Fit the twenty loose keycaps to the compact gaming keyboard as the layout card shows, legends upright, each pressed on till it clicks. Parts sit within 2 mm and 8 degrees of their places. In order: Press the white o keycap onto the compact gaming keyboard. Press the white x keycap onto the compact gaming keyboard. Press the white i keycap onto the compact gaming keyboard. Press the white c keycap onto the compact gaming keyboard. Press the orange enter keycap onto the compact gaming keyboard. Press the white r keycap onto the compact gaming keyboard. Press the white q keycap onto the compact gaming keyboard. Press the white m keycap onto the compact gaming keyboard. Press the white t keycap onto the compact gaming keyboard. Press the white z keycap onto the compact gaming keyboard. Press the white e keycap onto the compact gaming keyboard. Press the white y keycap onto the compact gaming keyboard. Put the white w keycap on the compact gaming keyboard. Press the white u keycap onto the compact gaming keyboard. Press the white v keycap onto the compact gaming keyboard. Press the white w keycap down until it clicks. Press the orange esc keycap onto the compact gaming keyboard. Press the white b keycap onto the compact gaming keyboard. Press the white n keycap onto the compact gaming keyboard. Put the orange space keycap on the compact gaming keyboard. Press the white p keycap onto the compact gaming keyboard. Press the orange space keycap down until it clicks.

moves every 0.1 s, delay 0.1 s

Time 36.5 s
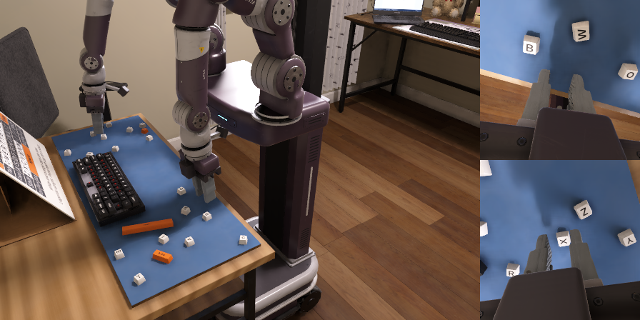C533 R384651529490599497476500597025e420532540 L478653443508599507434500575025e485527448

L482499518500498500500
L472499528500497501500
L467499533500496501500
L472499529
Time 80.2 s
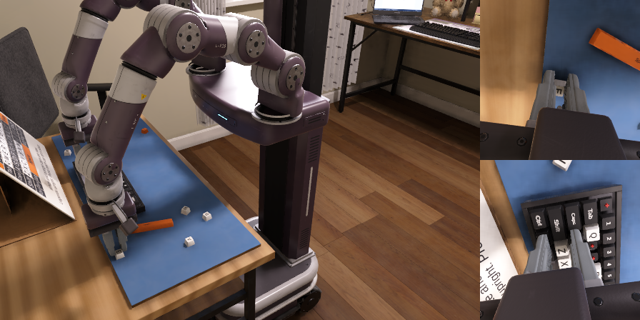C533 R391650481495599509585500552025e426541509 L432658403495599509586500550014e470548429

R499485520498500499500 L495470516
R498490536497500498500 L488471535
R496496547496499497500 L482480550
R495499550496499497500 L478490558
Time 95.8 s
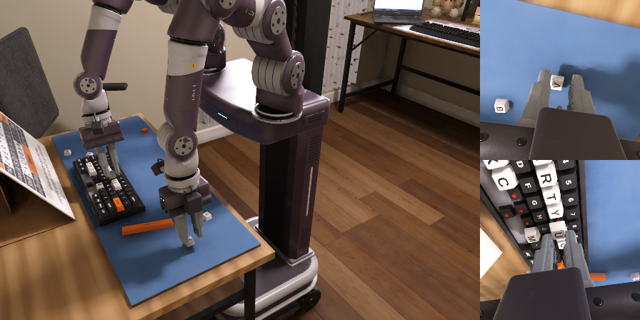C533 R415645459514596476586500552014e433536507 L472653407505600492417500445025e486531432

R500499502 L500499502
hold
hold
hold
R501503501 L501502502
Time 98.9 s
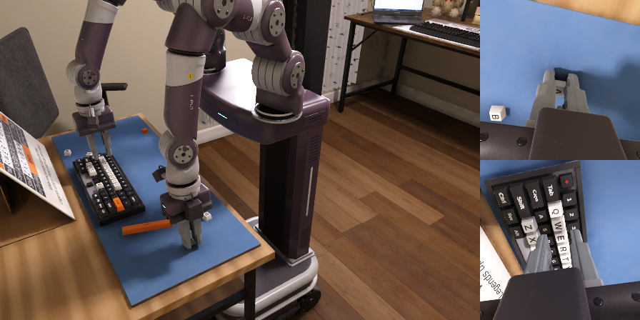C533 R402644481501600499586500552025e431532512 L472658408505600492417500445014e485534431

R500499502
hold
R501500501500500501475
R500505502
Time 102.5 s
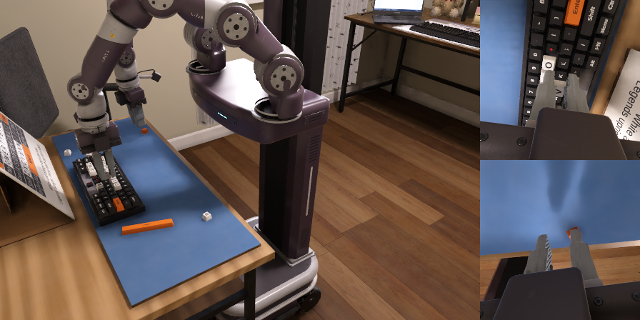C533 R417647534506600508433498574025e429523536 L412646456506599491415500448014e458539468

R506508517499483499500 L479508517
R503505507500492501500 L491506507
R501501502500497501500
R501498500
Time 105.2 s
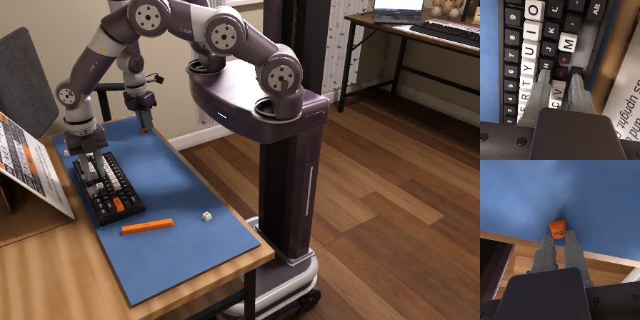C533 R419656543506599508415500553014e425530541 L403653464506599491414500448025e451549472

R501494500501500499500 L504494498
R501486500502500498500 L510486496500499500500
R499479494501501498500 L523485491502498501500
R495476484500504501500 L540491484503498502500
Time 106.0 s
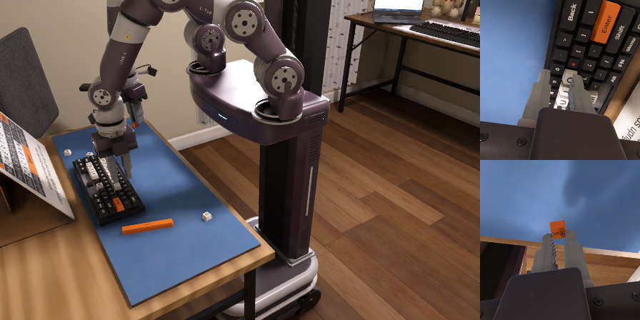C533 R415644531506599508422500562014e431522537 L426648455501600497417499444025e464534465

R487497463500511500500 L555500478504497502500
R487499462499511500500 L555500478504497502500
R488499463499511500500 L555500478504497502500
R488500463499511500500 L556501479505497501500
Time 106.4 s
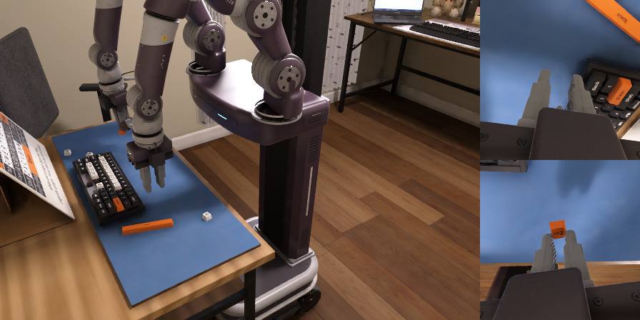C533 R409643516508599507433500574014e430524529 L448648445496600504420499441025e476527456

R488501463499511500500 L556504479505497500500
R487502463500511500500 L556507478504497499500
R489504469500509500500 L547510481501497499500
R493506479499506501500 L533512487499498500500
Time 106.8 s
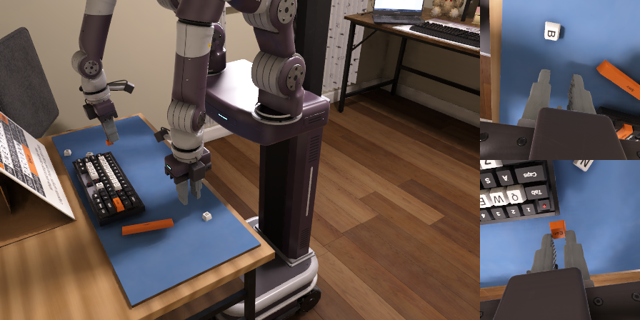C533 R404644500509599506445500583014e428529522 L471650435494599510422502437025e489526446

R496506489499503501500 L518509494498499501500
L508504498498500500500
hold
hold
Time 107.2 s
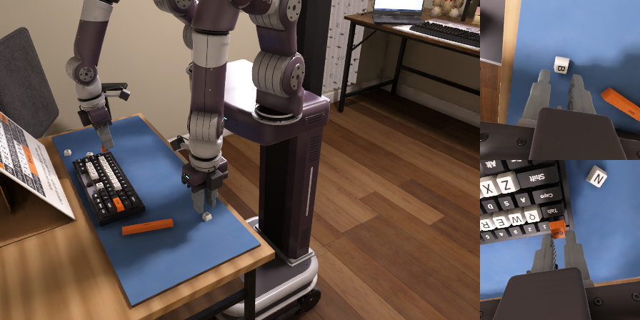C533 R402646496509599506448500585014e427532518 L477653433493599508423500436025e494528443

hold
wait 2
R500499501 L500500501
hold
L500499501
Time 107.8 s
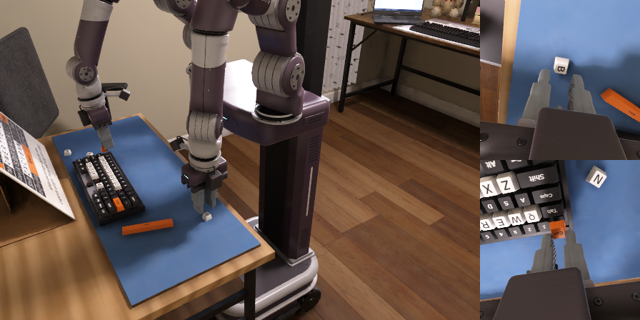C533 R402646496509599505448500585014e427532518 L477653433494599508423500436025e494528442

L500499501
hold
R501500501 L500500501
R501504502500501500500 L500503502500501500500
R501508502 L500506503
R500509502 L500508502500501501500
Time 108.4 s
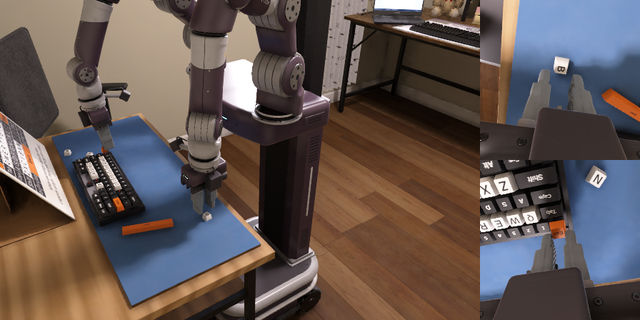C533 R402647497509599505449500586014e426532518 L477654433494599508423501437025e493529442

R500509501 L500507501
R501508501 L501505501
R501508501 L501503500
L500502500
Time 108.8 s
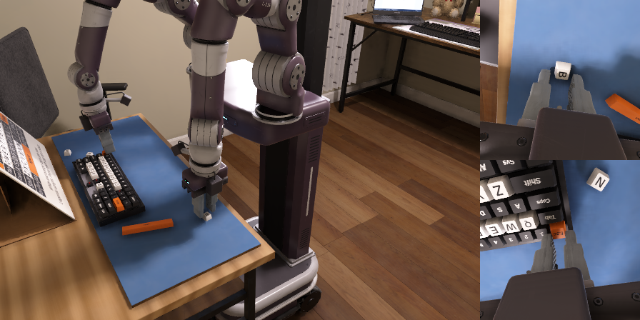C533 R402650497509599505449500586014e425534517 L477657434493599509422500437025e493532442

L499501500
R500502501
R500499501500500499510 L500500501500500500488
R500498501
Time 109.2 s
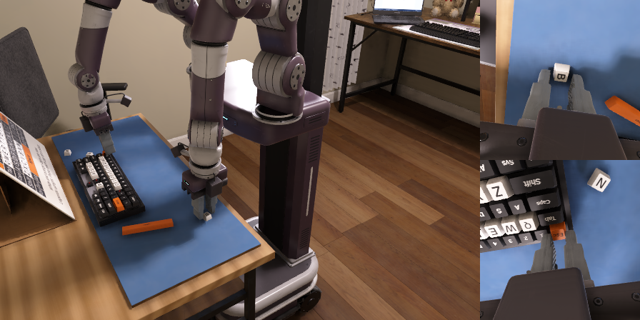C533 R402650497509599505449500586015e425535517 L477658433493599508422500437025e493533442

hold
hold
R501498501 L500497501500501500500
R500492501499498501500 L498486502501503499500
R498486501498496501500 L494475504501509498500
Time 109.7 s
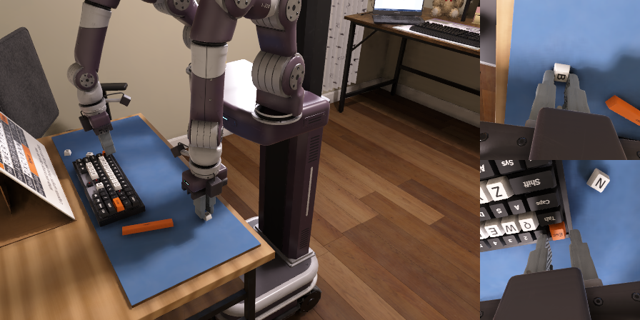C533 R402650497509599505449501586025e425535517 L477658433493599509422500437015e493533442

R494487501495491501500 L483475508499524498500
R489493502493485502500 L472481512496538500500
R486496503491482503500 L465488513495545502500
R487498503491482504500 L463491513494547503500
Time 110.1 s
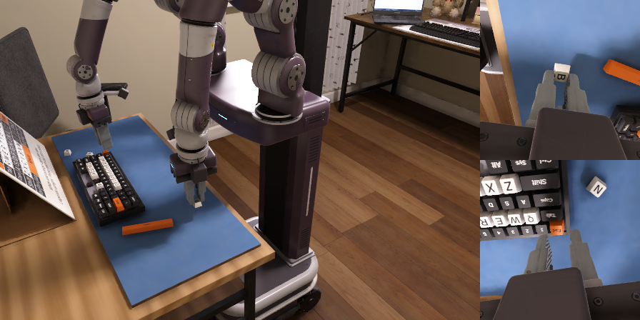C533 R399646497507600500438505578025e426531520 L470649436498600508406501465015e489525447

R488498502491482504500 L463494513495547502500
R488498502492482505500 L463495514495547501500
R487499502492482505500 L464497514496547500500
R487500502492482506500 L464498514497547499500
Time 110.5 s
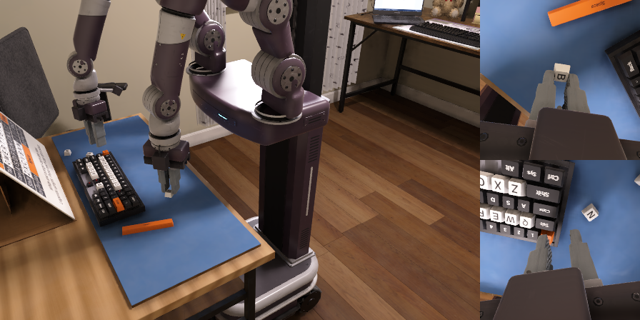C533 R394645498503599488419509558025e424531525 L455646442499600502405498532015e482525454

R487499502492482507500 L464499513497547498500
R487499502493481507500 L465499513497547498500
R487502503494480507500 L465499513498547498500
R487506503496480507500 L464499513498547497500
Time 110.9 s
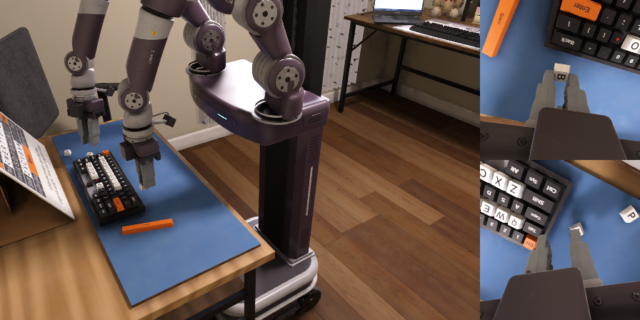C533 R388645498498597477406506534025e422532529 L440646447501600497447503585015e474528460

R491510503498485505500 L464499513498546496500
R496512502499492502500 L465499513499546496500
R500508501500498501500 L465499513499546496500
L465499513499547495500
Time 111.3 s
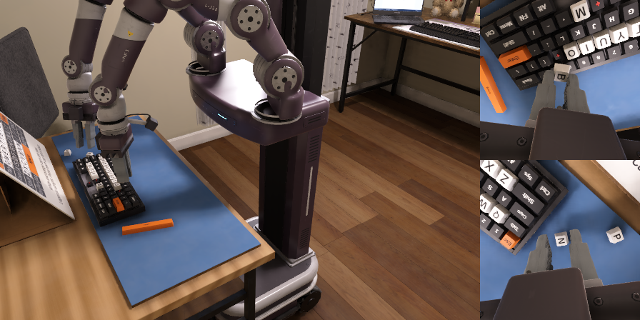C533 R383649499497596472401501513025e419536531 L425646453504600494513506599015e466534465

L465500513500547496500
L466501513502545496500
L474505511502535497500
L483507507501523499500
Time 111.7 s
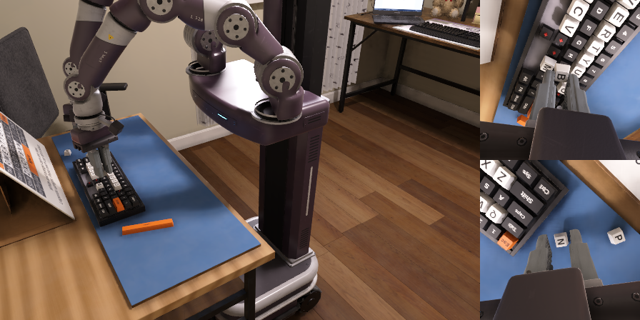C533 R384650499497596473401500513025e419536531 L410646459506599491573502569015e457541469

L492505503501511500500
hold
L501499499500500501500
hold
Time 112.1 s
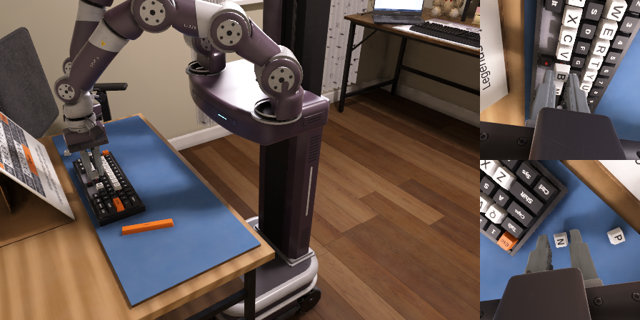C533 R383650499497596473401500513025e419536531 L405648461506599491586499551015e454546470

hold
hold
R501499499
L502499499
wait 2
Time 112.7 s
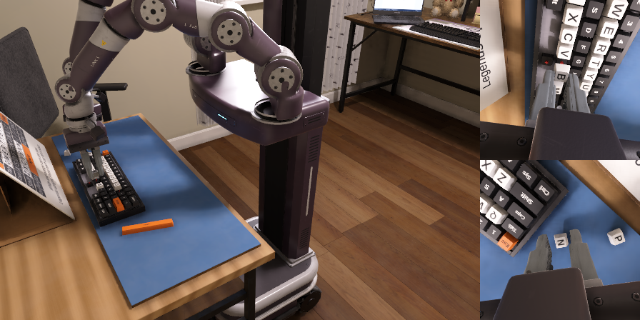C533 R383650499497596473401500513025e419536531 L405648460506599491586500552015e455545470

hold
R501503498500499500500 L501503500
R502507497 L500507500
R502508497 L500509500
R501507499 L501509500
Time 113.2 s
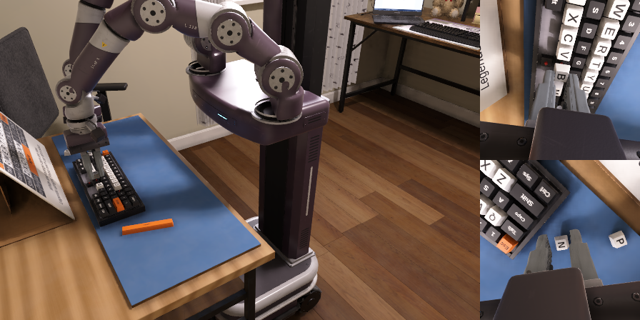C533 R384652498497596473401501512025e418538530 L405650460506599491586500552015e454546470

R501506500 L502508500
R502504501 L502507500
R501502500 L501505500
hold
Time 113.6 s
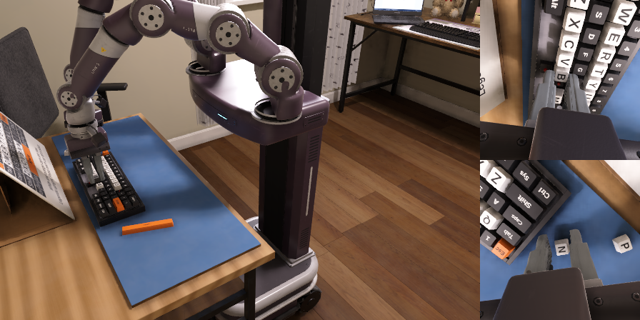C533 R384654498497596473401500512025e417540529 L405653461505599491586500552015e453548470

L501501499
R501500500500500500487 L501498499500500500510
R501499500 L501497499
hold
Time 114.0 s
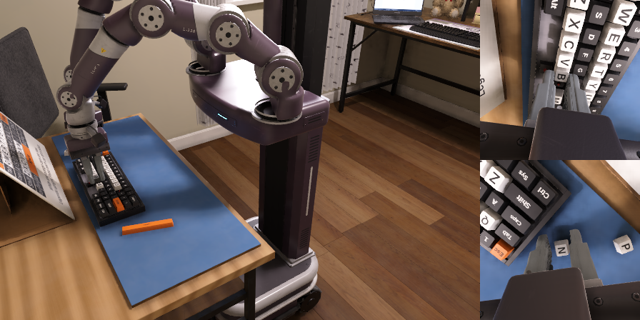C533 R384655498497596473401501512020e417540529 L404653460506599491586500552026e453548470

hold
R501497500 L502498500
R501487500e501489500 L506491496500496501500e500501500
R502475497500499500500 L513485489501489502500
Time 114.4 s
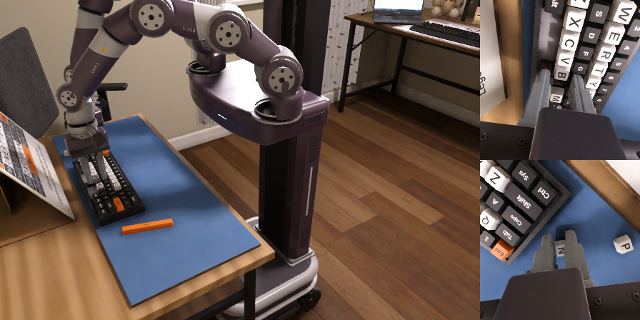C533 R384655498497596473401501512015e417540529 L405652460506599491586500551025e453548470

R509470486500494500500 L526486477501478504500
R516473473501488500500 L539494466501467504500
R523484460501482499500e510494491 L544498460502462504500e520480473
R526494452501479499500 L544500459503461504500
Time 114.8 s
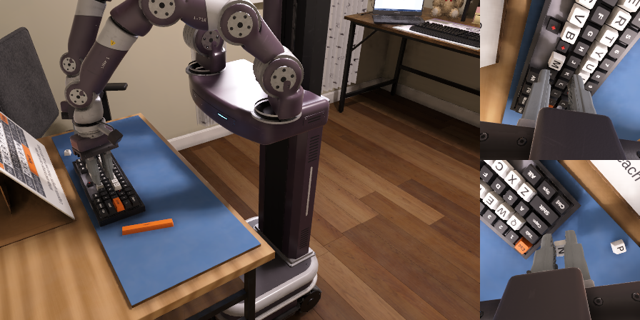C533 R387644493499596473400500503015e422532527 L414648452503600493567503575025e461540464

R528499450501477499500 L544500460502460503500
R529500450500477498500 L544500460502460502500
R529500450498477499500 L544501460502461502500
R528501452497478500500 L542504463502463501500
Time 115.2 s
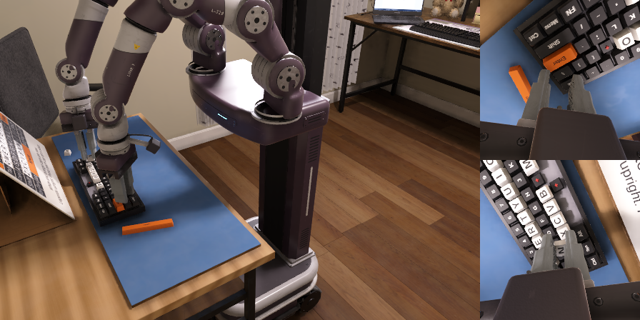C533 R397643472509597476404502472015e426535516 L432648434500600499515501599025e470534452

R521505463497484500500 L530510474501474500500
R513508477498490500500 L516515486500486499500
R506506490498495501500 L505511495
hold
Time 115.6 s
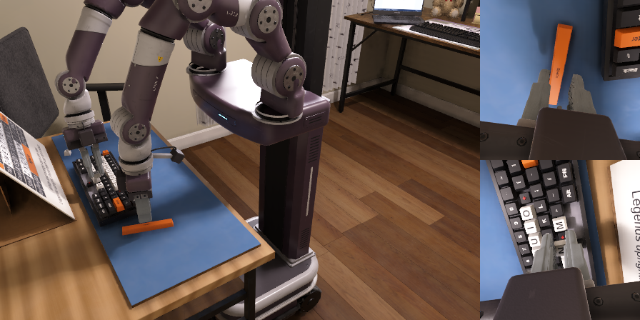C533 R406645456514596477414501450015e429541507 L445652423499600501476499597025e475535443

R501499501499500500500 L500499501499500500500
hold
hold
hold
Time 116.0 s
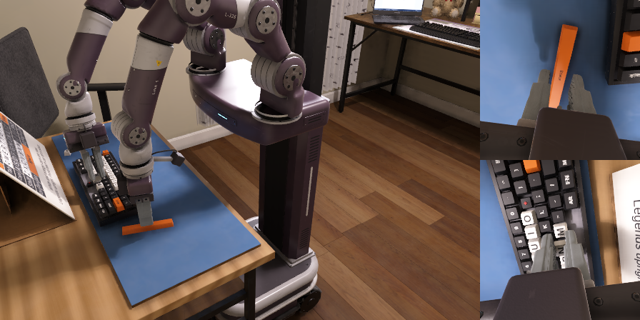C533 R407645456514596476414500448015e430541506 L445653422500600500475500597025e475536443

hold
R500499501
R499499502 L500499502
hold
R500500501
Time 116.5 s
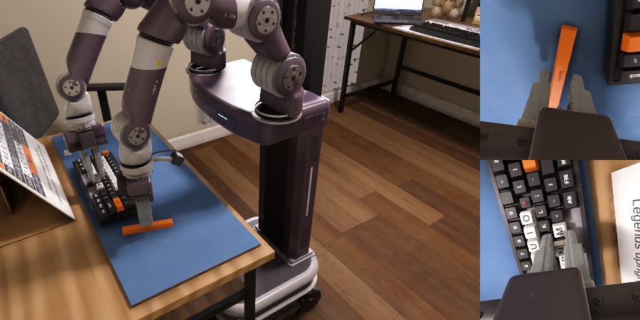C533 R406645456514596476414500448015e429541506 L445653422500600500475500597025e475536443

hold
hold
R501503501 L501503501
R501507500500499500500 L501506501
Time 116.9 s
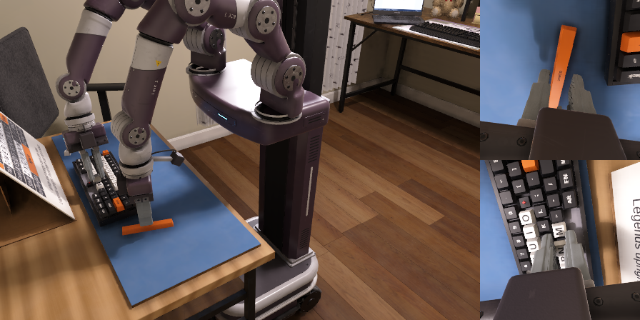C533 R406645456514596476414500448015e429541506 L444653422500600500475500597025e475536443

R501509500 L501508501
R501509501 L501508501
R501508501 L501506501
R501507501 L501504501
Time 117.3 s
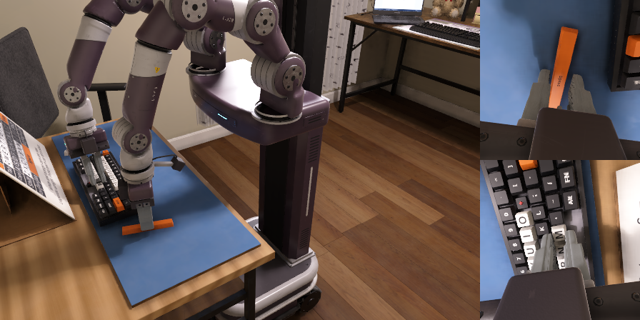C533 R406649455515596477415500448015e429544505 L445657423500600500475500597025e473538442

R500506501 L500502500
hold
R500503501 L499500500
R501500501500500500511 L500500501500500500487
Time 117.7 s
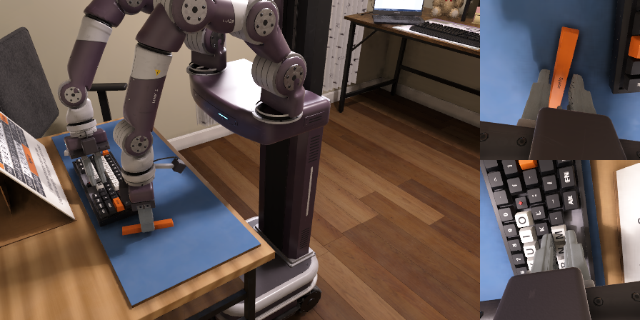C533 R406649455515596477415500448015e428544505 L445658422500600500475500597025e473539442

hold
R501499501
hold
R500498502 L501497501
